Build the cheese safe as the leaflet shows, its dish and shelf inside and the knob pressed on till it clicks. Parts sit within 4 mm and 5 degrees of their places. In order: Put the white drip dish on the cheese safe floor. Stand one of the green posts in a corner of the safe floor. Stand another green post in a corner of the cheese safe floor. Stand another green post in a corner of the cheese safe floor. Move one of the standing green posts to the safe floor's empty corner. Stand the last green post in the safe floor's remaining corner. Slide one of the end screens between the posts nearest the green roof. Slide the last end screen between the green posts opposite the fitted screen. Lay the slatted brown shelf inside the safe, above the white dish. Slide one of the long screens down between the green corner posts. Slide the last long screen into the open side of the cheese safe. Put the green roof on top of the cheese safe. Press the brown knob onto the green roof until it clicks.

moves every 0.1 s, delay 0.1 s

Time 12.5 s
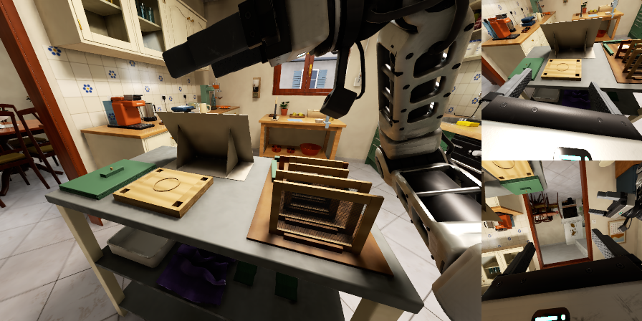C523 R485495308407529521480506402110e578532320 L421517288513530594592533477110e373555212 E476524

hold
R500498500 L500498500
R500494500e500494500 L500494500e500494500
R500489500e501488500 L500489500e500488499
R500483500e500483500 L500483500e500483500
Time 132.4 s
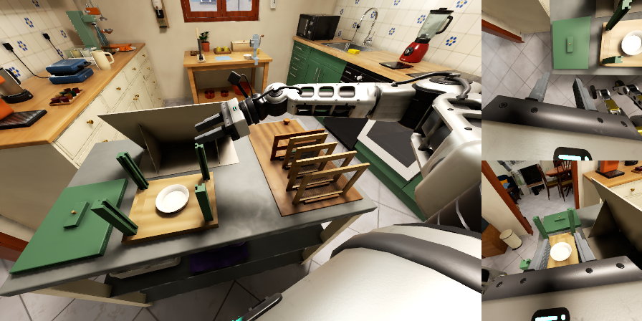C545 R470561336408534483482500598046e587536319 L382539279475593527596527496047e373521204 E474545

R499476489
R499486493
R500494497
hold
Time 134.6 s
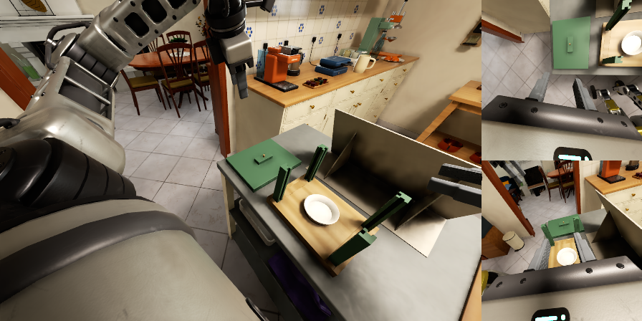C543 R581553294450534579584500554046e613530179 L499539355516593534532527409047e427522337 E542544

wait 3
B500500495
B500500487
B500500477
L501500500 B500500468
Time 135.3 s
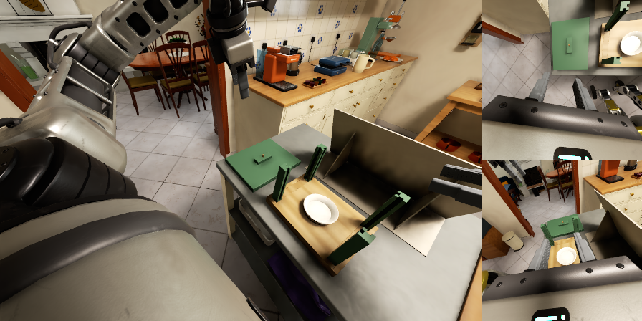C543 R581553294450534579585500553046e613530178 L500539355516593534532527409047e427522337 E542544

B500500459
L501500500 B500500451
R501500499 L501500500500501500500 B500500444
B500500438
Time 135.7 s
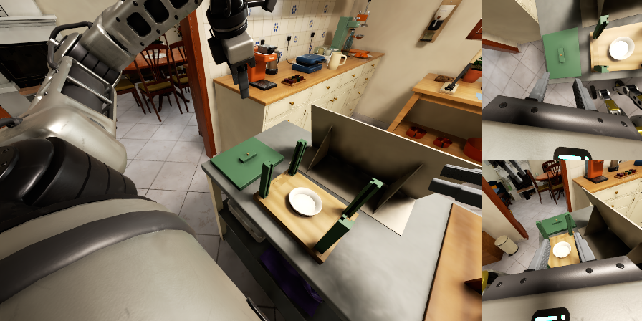C543 R581553294450534580585500553046e613530178 L500539355516593534532527409047e427522337 E542544

B500500432
L501500499 B500500427
B500500423
B500500420
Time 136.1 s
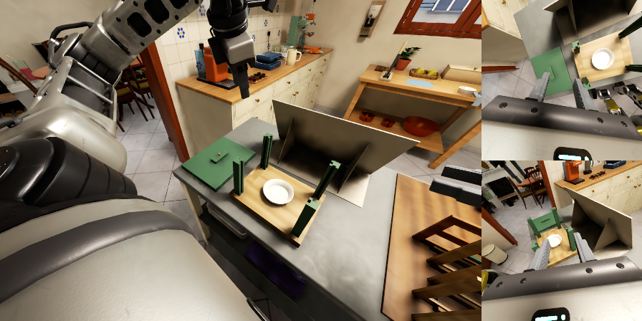C543 R581553294450534580585500553046e613530178 L500539355516593533531527409047e427522337 E542544

B500500419
B500500419
B500500420
B500500422
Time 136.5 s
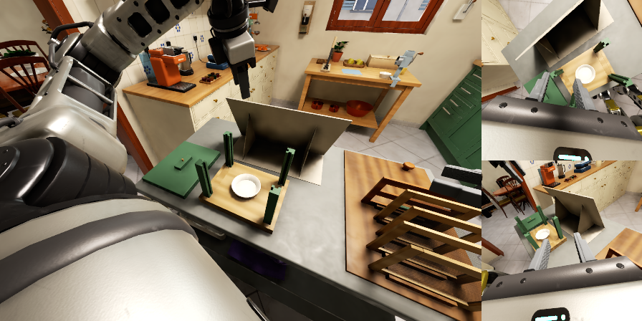C543 R581553294450534580585500553046e613530178 L500539355516593533531527409047e427522337 E542544

B500500424
B500500428
B500500434
B500500440
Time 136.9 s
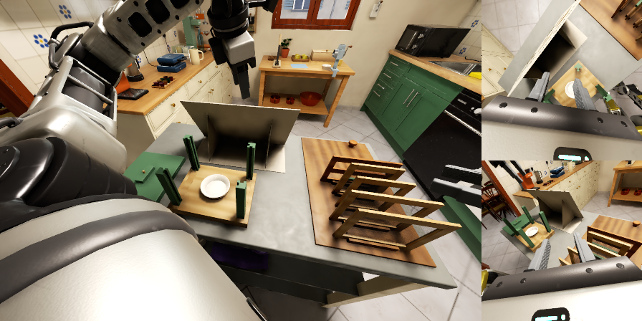C543 R581553294450534580585500553046e611530175 L500539355516593533531527409047e430522339 E542544

B500500447
L499500500 B500500455
B500500463
B500500472
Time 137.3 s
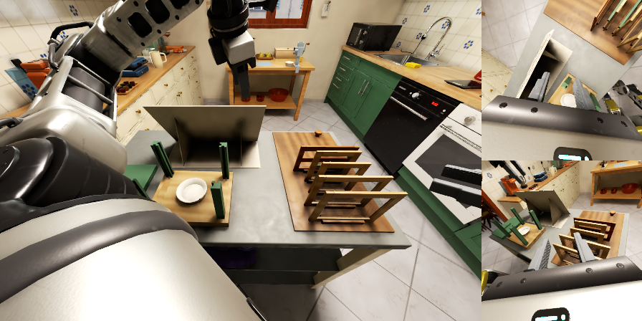C543 R581553294450534580585500553046e612530178 L500539355516593534531527409047e427522337 E542544

R499500501 L499500501 B500500481
B500500490
R499500501 L499500500
L499500500
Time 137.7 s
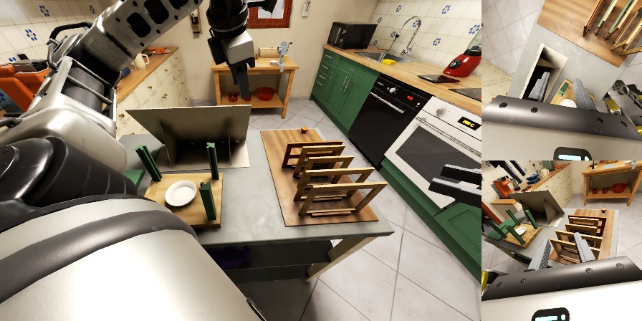C543 R581553294450534580585500553046e613530178 L500539356516593534531527409047e427522337 E542544

hold
hold
L501500500
R503499496498499497500 L507503499499501501500
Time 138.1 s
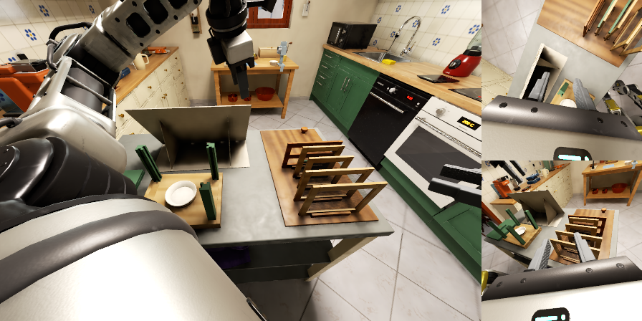C543 R581553294450534579585500553046e613530178 L500539355516593534531527409047e427522337 E542544

R506498491496498492500 L515507497498501501500
R513497483493496486500 L528514495497502502500
R518496475490494481500 L539520494495504503490
R523495470488493477500 L545524493494505504500
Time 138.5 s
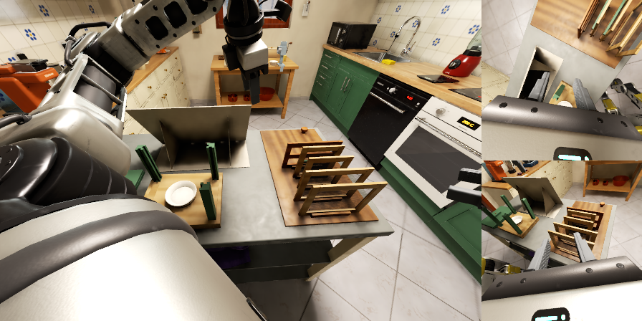C543 R585552289453548574581492557046e612527176 L509544354515594530528525407047e433522339 E542544

R526493468487493475500 L547525493494505504500
R527492466487493475500 L548526493494505504500
R527492465487493475500 L548526493493505503500
R528491465487493475500 L548525493493505503500
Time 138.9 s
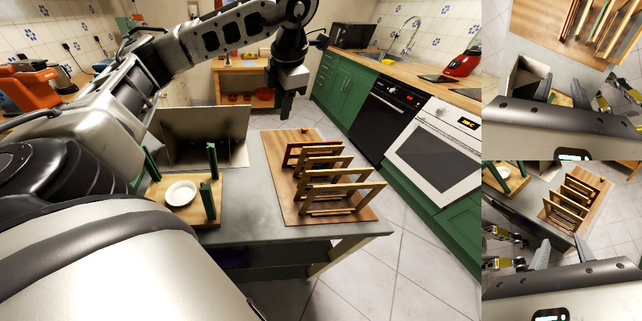C543 R595549274468575558569476568046e610520171 L529555350510598519520517403037e452523344 E542544

R529490465487492475500 L548524493494505503500
R529490464487492475500 L548524492495505504500
R529490465486492474500e495488494 L548524492495505504500
R528489466486492474500 L548523492494505503500
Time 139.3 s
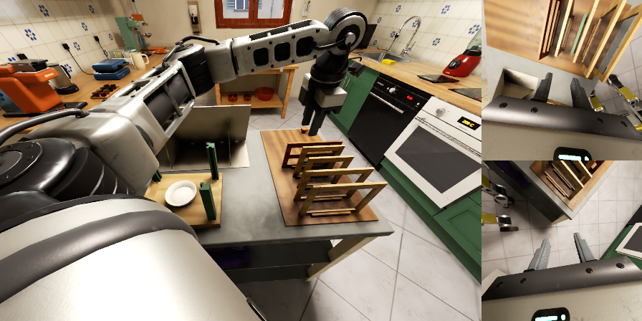C543 R608544259495592540550468580046e608516168 L550565347505599509512509401037e473526343 E542544

R527489468487492476500 L546523493494504503500
R523491473489493479500 L540522493495504503500
R519493478491495482500 L532520494497503502500
R512495486493496487500 L517517498
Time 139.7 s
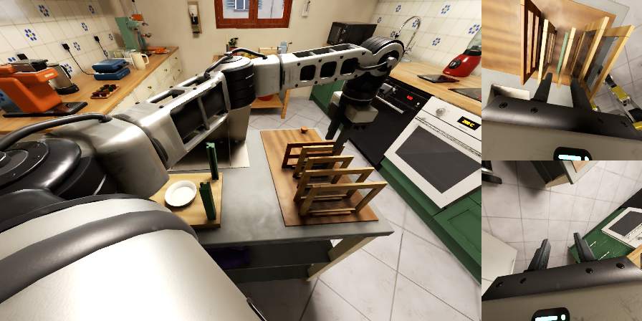C543 R618540246523594524530470590046e606514166 L568575343500600501505501400037e495529335 E542544

R507498492495498492500 L505512500
R503500497498499496500 L500507501
hold
hold
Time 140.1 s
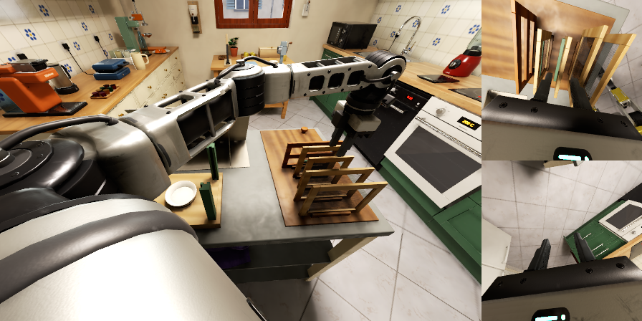C543 R621539242533593519525472593046e606514164 L571580343500600500505500400037e500531332 E542544

R500500500
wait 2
L500504500499501500500
L500510500
R500500500 L500518501
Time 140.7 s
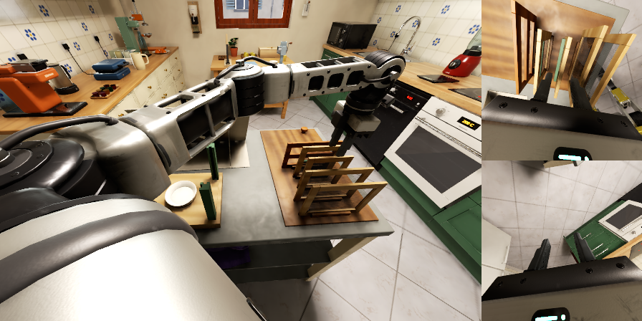C543 R621539242532593519525472593046e606514164 L571580343500600500504500400037e500532332 E542544

L501523501
L500523501
L500517500
L500510500
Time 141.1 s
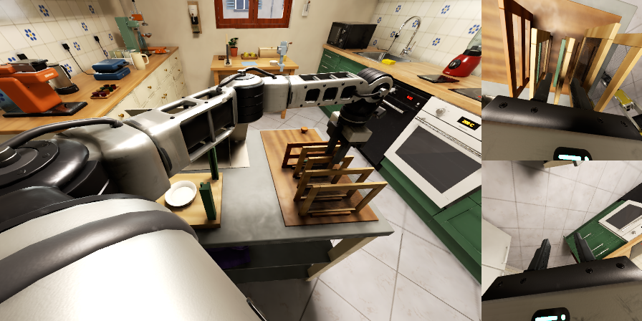C543 R621539242532593519525472593046e606514164 L571589343500600500504500400037e500536332 E542544

hold
hold
L500500500500500500464
hold
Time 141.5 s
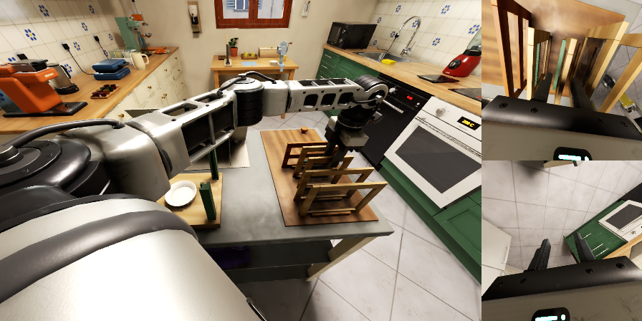C543 R621539242532593519525472593046e606514164 L571592343500600500504500400037e500537332 E542544

hold
hold
hold
hold
L500493500
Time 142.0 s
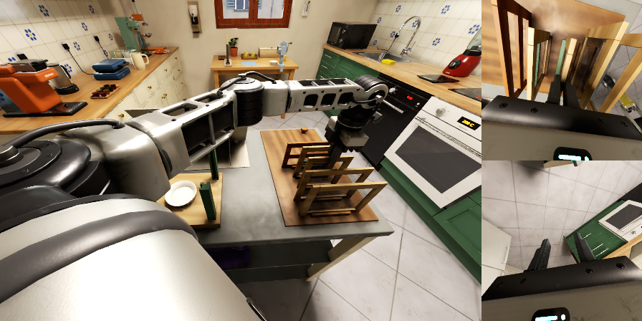C543 R621539242532593519525472593046e606514164 L571592343500600500504500400007e500537332 E542544

L500484500
L500469500
L499458499
L499451498
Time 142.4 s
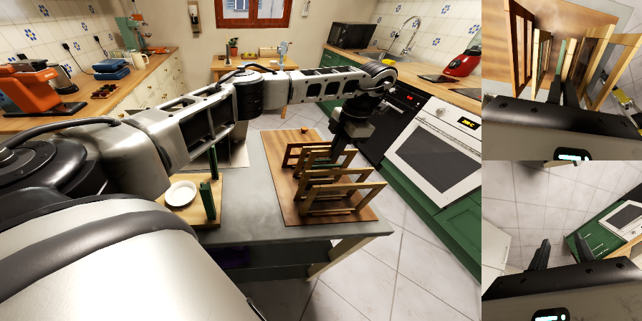C543 R621539242532593519525472593046e606514164 L571582343500600500504500400007e500534332 E542544

L497449495
L494449491
L491450487
L488452483e491471500
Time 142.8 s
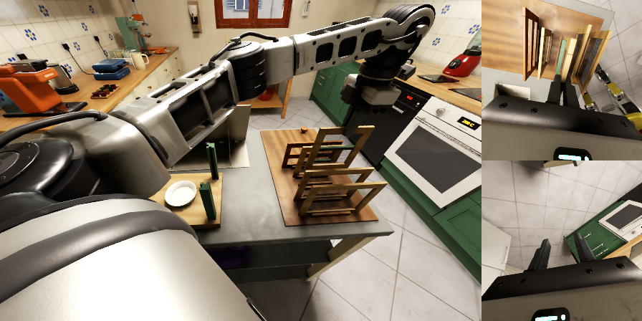C543 R621539242532593519525472593046e606514164 L569560340500600500504500400007e500523332 E542544

L486453480e487462498
L485455479e485458495
L485457479e486460492
L487462480e488465490
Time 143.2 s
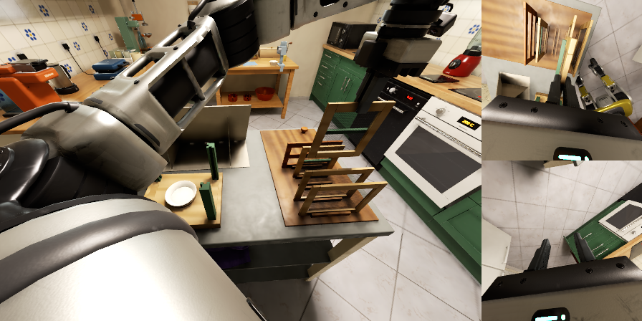C543 R621539242532593519525472593046e606514164 L563540332500600500504500400007e494508331 E542544

L490469482e491471490
L493481487e494482493
L496492492
L498499497
